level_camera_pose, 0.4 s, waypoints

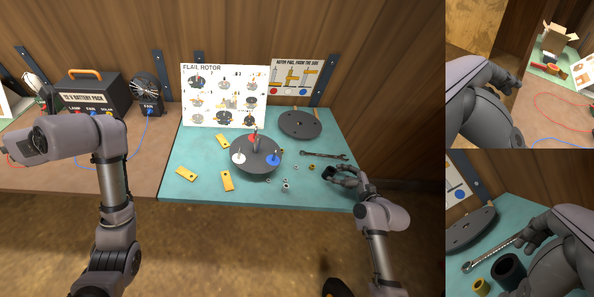R 446 626 411, -58 48 66, 75 0 66, 59, tips 15 10 125, 24 84 125, 5 84 125, -11 40 67, -27 37 60. L -435 326 328, -37 57 73, 90 0 44, 96, tips 15 12 123, 26 -105 124, 5 -106 125, -16 -106 122, -40 -102 103. Base. Head 4 49. Camera 671, 0 76 65, 100 0 0
R611657353442548566575500566059t500500500i500500500m500500500r500500500l500500500 L391581332463557573590500544096t500500500i500500500m500500500r500500500l500500500 B500500500 E500500

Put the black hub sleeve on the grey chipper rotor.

R609659355442548566575500566048t500505500i500495500m500495500r500500499 L391582332
